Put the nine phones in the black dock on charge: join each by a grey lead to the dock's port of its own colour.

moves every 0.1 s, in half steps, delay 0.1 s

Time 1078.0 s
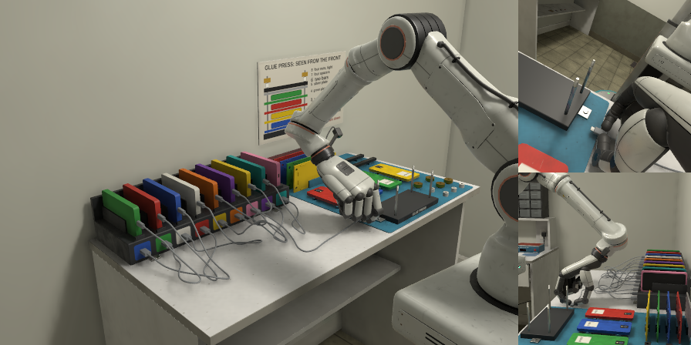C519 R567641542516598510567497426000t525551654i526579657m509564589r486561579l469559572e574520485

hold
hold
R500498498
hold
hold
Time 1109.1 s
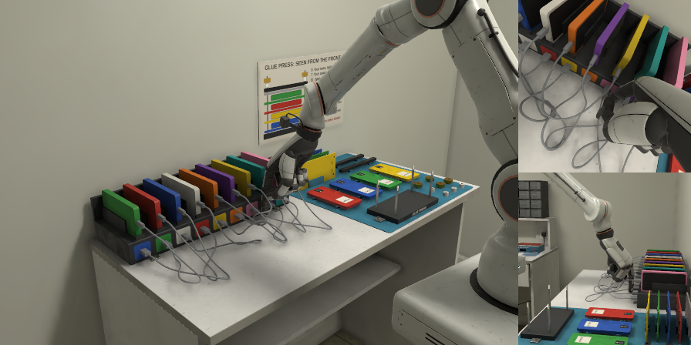C519 R520627538509592463438535570000t546611634i531653675m507558591r486553584l469553578e584501468

hold
hold
hold
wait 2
R511498493
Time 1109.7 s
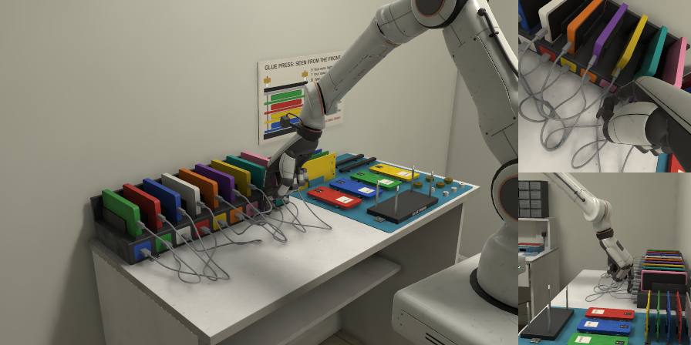C519 R520627538509592463438534571000t546611634i528650676m507558591r486553584l469553578e584501468

R519496487
R519492487502498500500
R515484489
R511468493500500500500
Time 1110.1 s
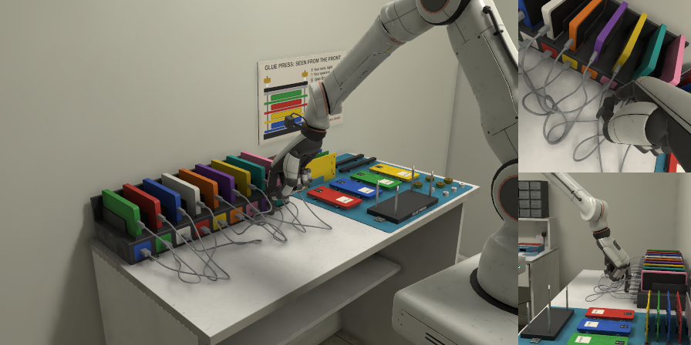C519 R523627537509593463438534571000t546611634i528650676m507558591r486553584l469553578e585499466

R506452496
R502440498
R500432498
R502426498
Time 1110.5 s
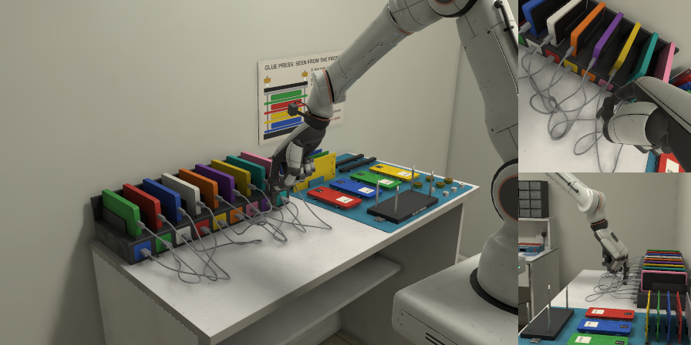C519 R524618536509593464438533571000t546611634i528650676m507558591r486553584l469553578e588495462

R506420496
R514420495
R523418494
R535420493
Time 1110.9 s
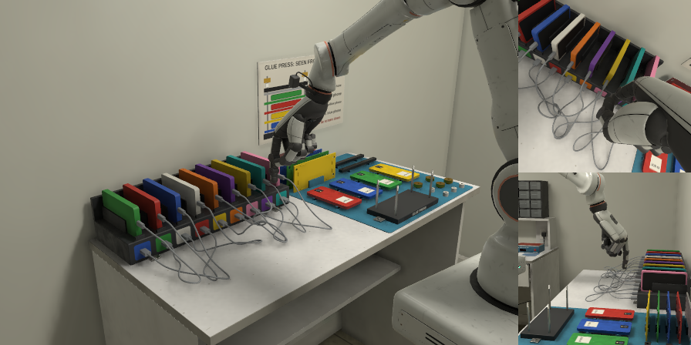C519 R526601535509593464438533571000t546611634i528650676m507558591r486553584l469553578e592491455

R539432493
R527460494
R510488497
hold
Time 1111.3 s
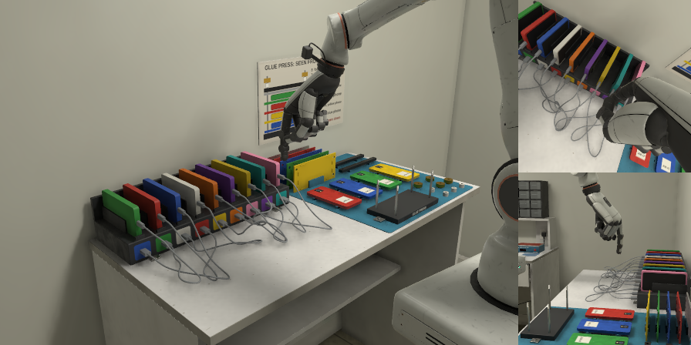C519 R532587534508593464438533571000t546611634i528650675m507558591r486553584l469553578e597488449

hold
hold
R502498498
R498504504
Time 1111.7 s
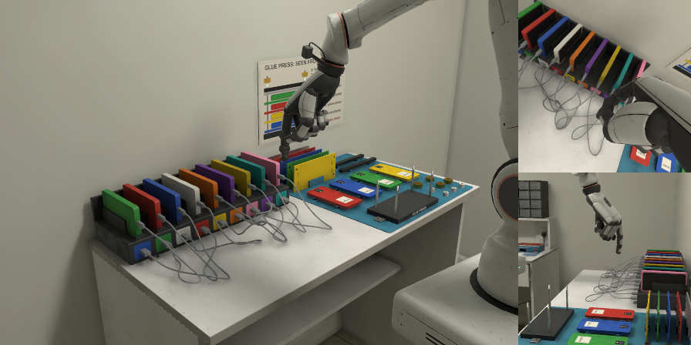C519 R532588534509593463438534571000t546611634i528650675m507558591r486553584l469553578e597488449

R491518515
R486530523500500498500
R484536525
R486536525502498500500
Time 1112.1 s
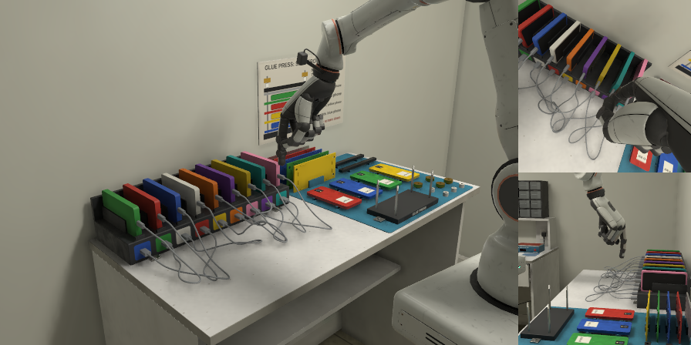C519 R530592537510592463438535570000t546611634i528650675m507558591r486553584l469553578e595490453

R486536523
R486536521504500498500
R489534517
R489532515
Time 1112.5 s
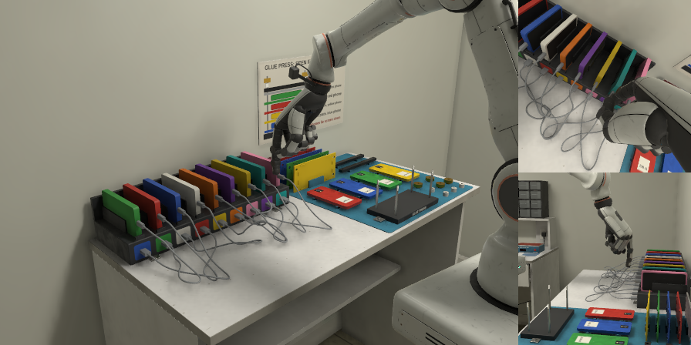C519 R526601543512593464438535570000t546611634i528650675m507558591r486553584l469553578e591494460

R491528513502500500500
R495522508
R498510502
hold
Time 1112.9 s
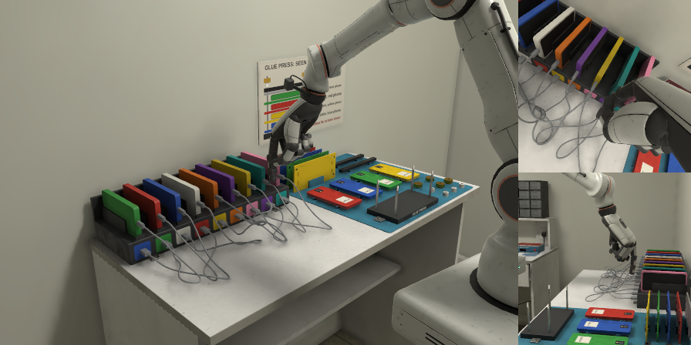C519 R524607545512593465438535570000t546611634i528650675m507558591r486553584l469553578e588497464

hold
hold
R502498500
R502500502502500500500
R500502502
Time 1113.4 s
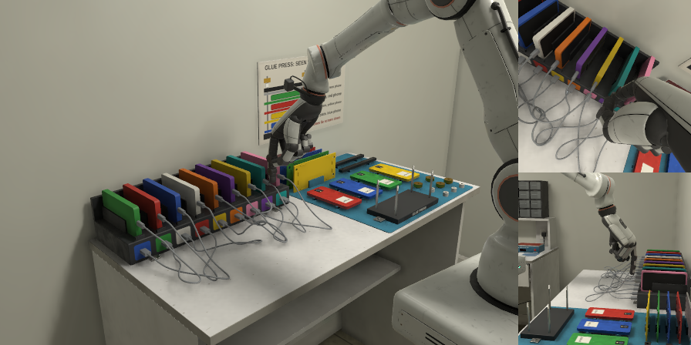C519 R524607546512593465438534571000t546611634i528650675m507558591r486553584l469553578e588497464

R498502502
R498500504
R498498504
R498498502
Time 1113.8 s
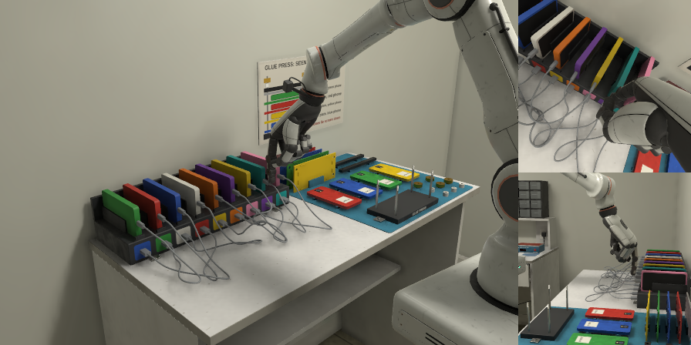C519 R524607546512593466438534571000t546611634i528650675m507558591r486553584l469553578e587497465

R498498502
hold
Ri499500500
hold
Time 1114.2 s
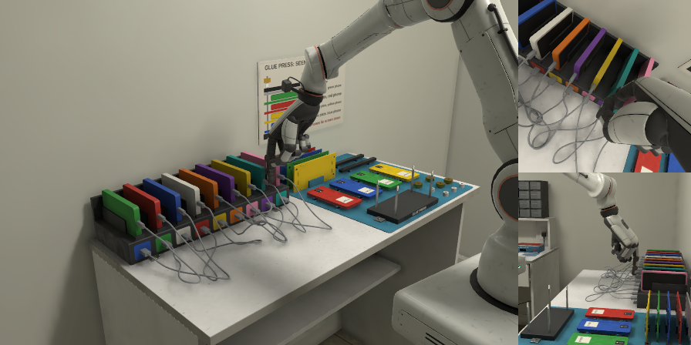C519 R523607547512593466438534571000t546611634i528649676m507558591r486553584l469553578e587498465

hold
R502500498
R504500498
R504502496
hold
R502500498
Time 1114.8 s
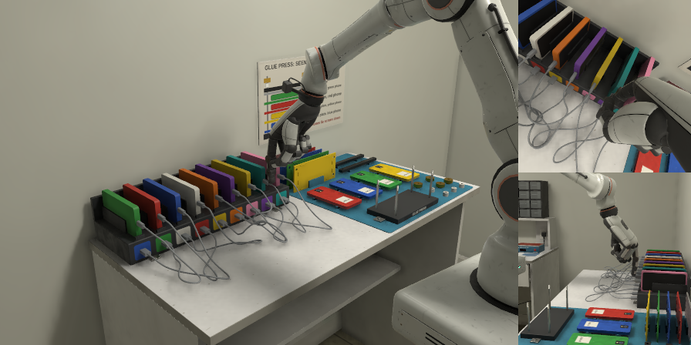C519 R523608547512593466438534571000t546611634i527649676m507558591r486553584l469553578e587498465

R500500502
R498500502
R498500502
R500500502
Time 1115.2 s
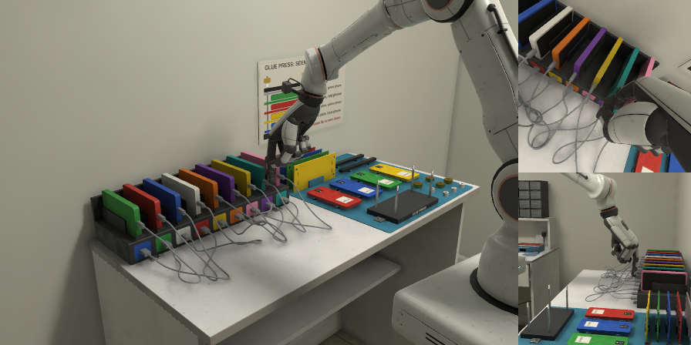C519 R523608547512593466438534571000t546611634i527647676m507558591r486553584l469553578e587498466

hold
hold
hold
hold
Ri495514494
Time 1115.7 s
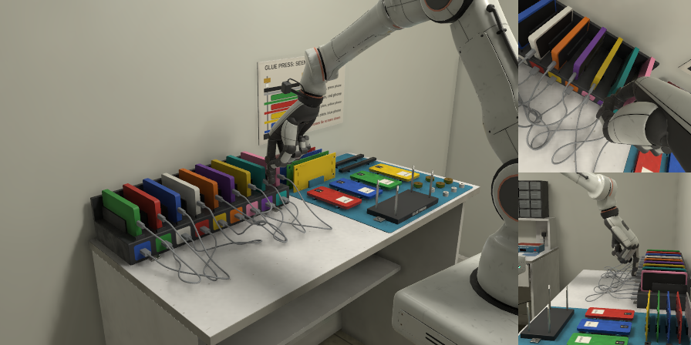C519 R523608547512593466438534571000t546611634i527647676m507558591r486553584l469553578e587498466

Ri496520492
hold
Ri503520492
Ri507514494
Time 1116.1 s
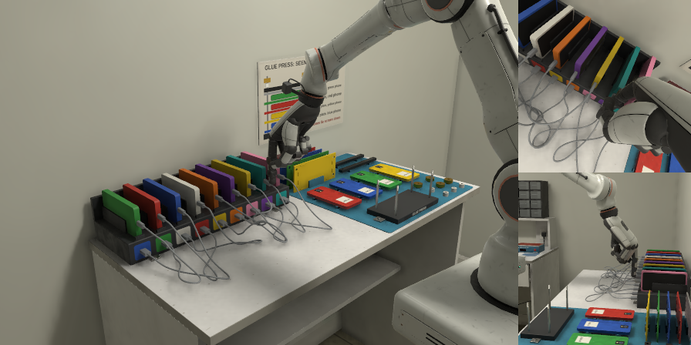C519 R523608547512593465438534570000t546611634i524650676m507558591r486553584l469553578e587498466

Ri510509496
R496498504i511508497
Ri509514494
Ri504519492
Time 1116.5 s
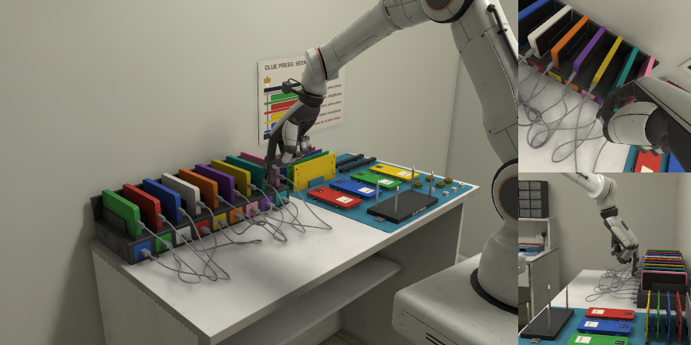C519 R524608547512593465438534571000t546611634i532648676m507558591r486553584l469553578e587498466

Ri498520492
Ri491520491
Ri489519491
Ri488519490
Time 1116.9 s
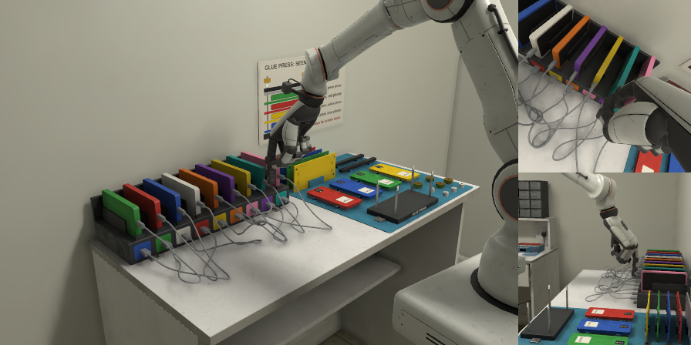C519 R523608547512593465438535571000t546611634i527651675m507558591r486553584l469553578e587498466

Ri492519491
Ri498519491
Ri506519492
Ri513519492
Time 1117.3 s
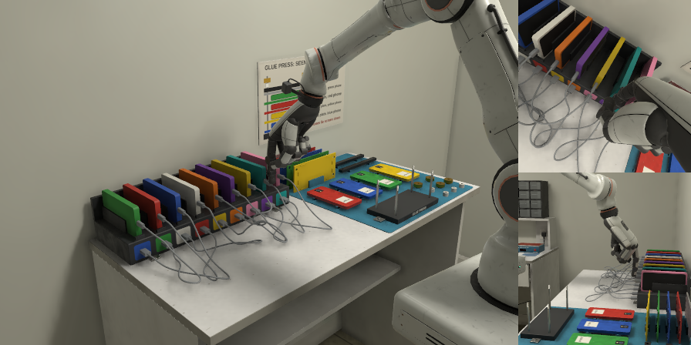C519 R523608546512593465437535570000t546611634i522651674m507558591r486553584l469553578e587498466

R495498508i513519493
R492496505i513519492
R490496505i510519492
R500500500500500500500i505519492
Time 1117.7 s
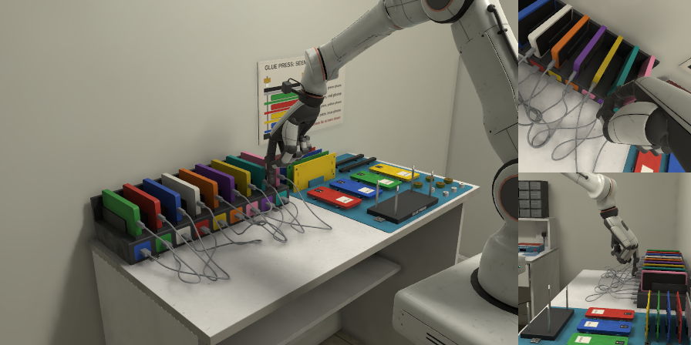C519 R524608547512593465439535571000t546611634i533650675m507558591r486553584l469553578e587498466

Ri498520492
R498500500502498502500i490520491
Ri489519491
Ri488519490
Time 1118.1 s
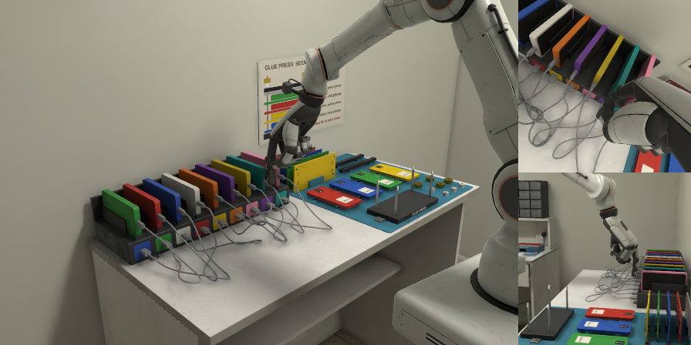C519 R524608546513593465438535570000t546611634i528653674m507558591r486553584l469553578e587498466

hold
Ri497519491
Ri504519492
Ri511519492
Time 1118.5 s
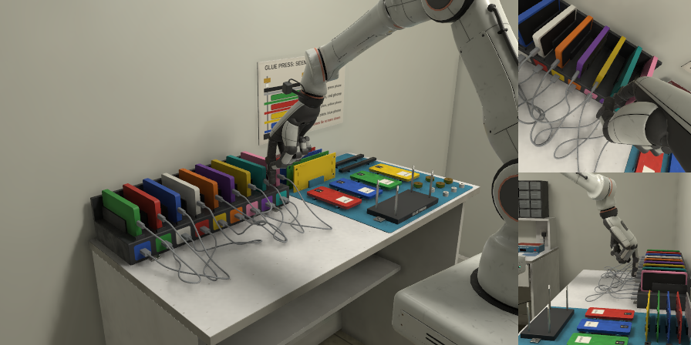C519 R524609546513593465437535570000t546611634i522653673m507558591r486553584l469553578e587498466

Ri513519492
R492496505i513519492
R488494503i511519492
R488494505i506519492
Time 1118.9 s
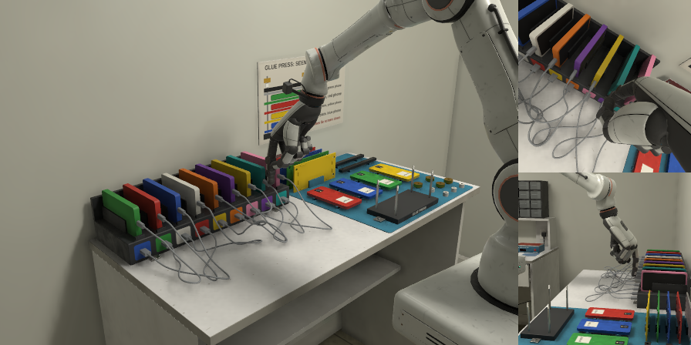C519 R524608547513593465439535571000t546611634i532652675m507558591r486553584l469553578e587498466

R488494505i501519491
R488496505i494519491
Ri489519491
Ri488519491
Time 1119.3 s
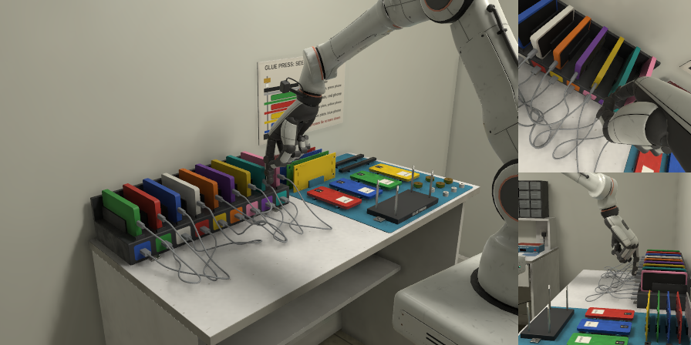C519 R523608546513593465438535571000t546611634i528650675m507558591r486553584l469553578e586498466

Ri491519491
Ri497517492
Ri506517493
Ri512516494
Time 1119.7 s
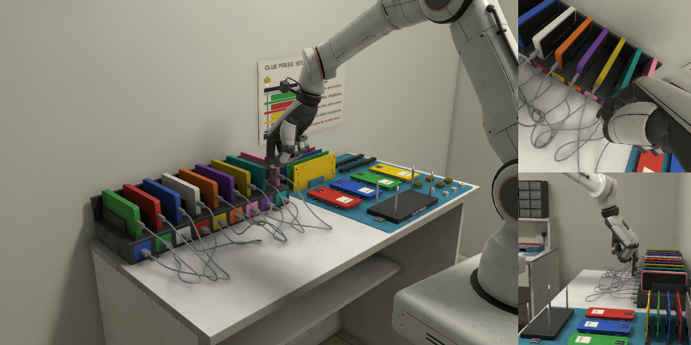C519 R522608546513593465438535570000t546611634i521650675m507558591r486553584l469553578e586498466

Ri513518493
Ri513519492
Ri512519492
R494498504i508519492
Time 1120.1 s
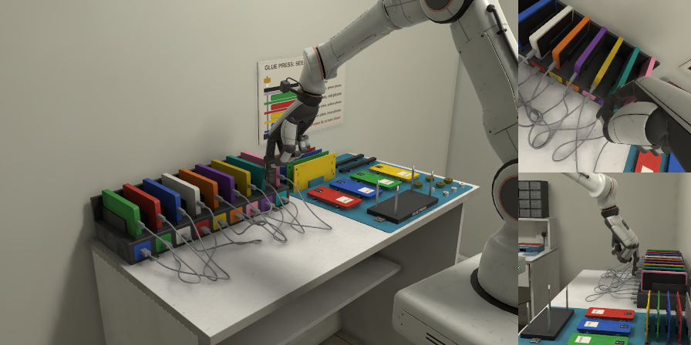C519 R523608547513593465439535571000t546611634i532649676m507558591r486553584l469553578e586498466

Ri502519492
Ri494520492
Ri489520491
Ri490496501
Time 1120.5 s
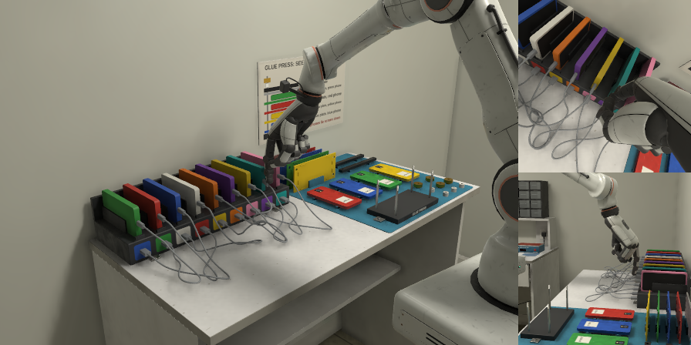C519 R523608547513593465438535571000t546611634i529649676m507558591r486553584l469553578e586498466

Ri496491503
Ri502491504
Ri508491504
Ri507499501
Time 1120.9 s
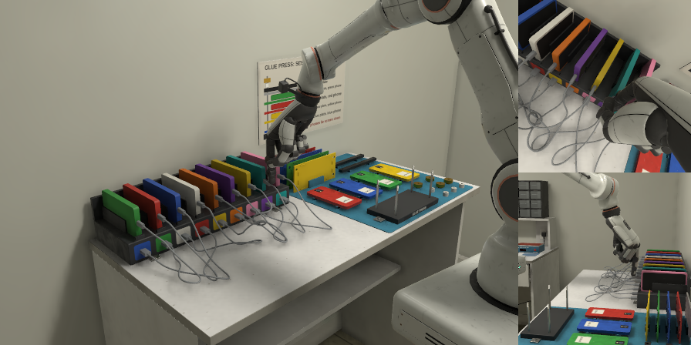C519 R522608548513593466438534570000t546611634i525641679m507558591r486553584l469553578e586499466

Ri503503499
Ri500505498
hold
hold
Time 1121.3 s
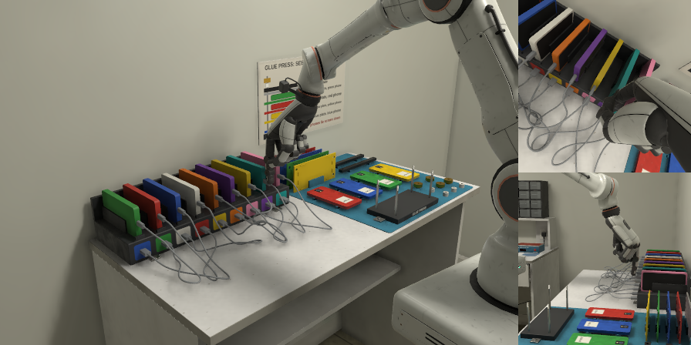C519 R522608548512593466438534571000t546610634i530642678m507558591r486553584l469553578e586498466

hold
R505492490498500500500
R511484485
R521472486
R531460488
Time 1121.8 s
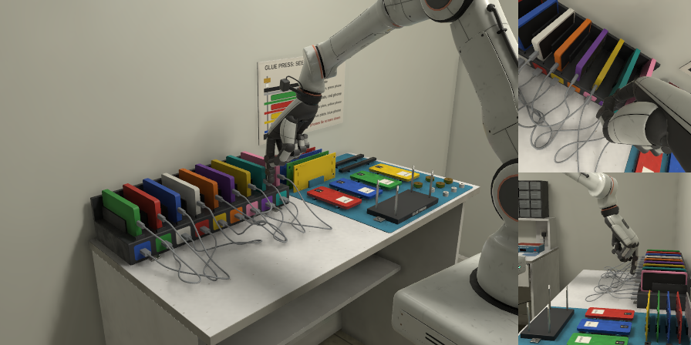C519 R523606546512593465438535570000t546610634i530643678m507558591r486553584l469553578e587497465

R541448487
R545448486498498500500
R531466490
R512488497
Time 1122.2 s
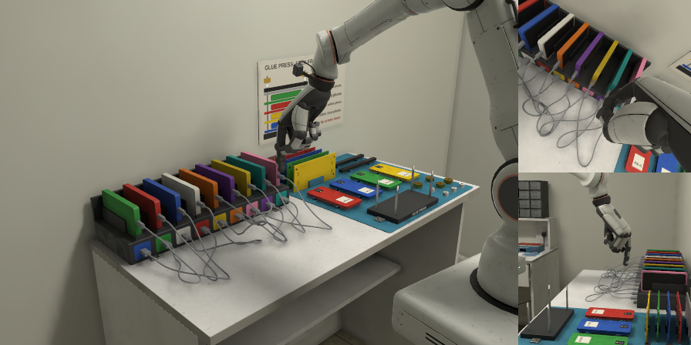C519 R531597543512593465438534570000t546610634i530643678m507558591r486553584l469553578e592493459

hold
hold
hold
Rt500491511i499501500m500500501
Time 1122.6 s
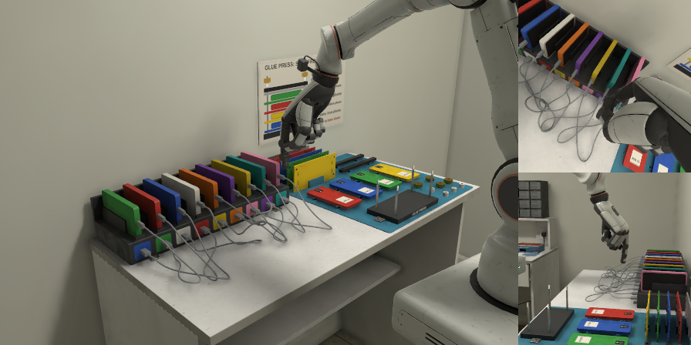C519 R532595543512593465437535570000t546610634i530643678m507558591r486553584l469553578e593492458

Rt496463533i496503499m501501505r500501501
Rt486411545i494504499m501502510r501501502l501501502
Rt482397530i494504499m501501509r500502507
Rt481420507i496502499m501502508r500501506l501502505
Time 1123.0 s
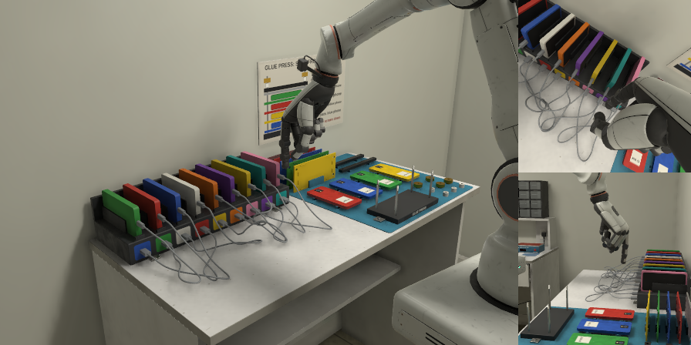C519 R532595543513593465437535570011t542570670i526646677m508558596r486554585l469553578e593492458

Rt487455494m500503506l501501504
Rr500501502l500501504
Rr500501502
Rr500501502
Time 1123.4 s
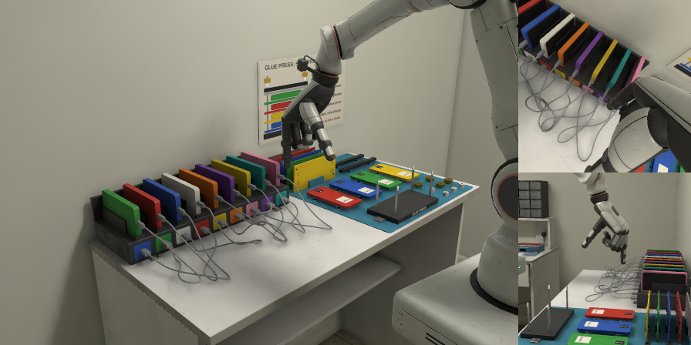C519 R532595543513593465437535570096t522486676i522645677m509561605r486555591l469555583e593493458

Rr500501502
Rr500501501l501500500
Rt500504501i500499500r500501501
R500496500502508500500t500511502i499494501
R496492502506520502500t500515501i499489500
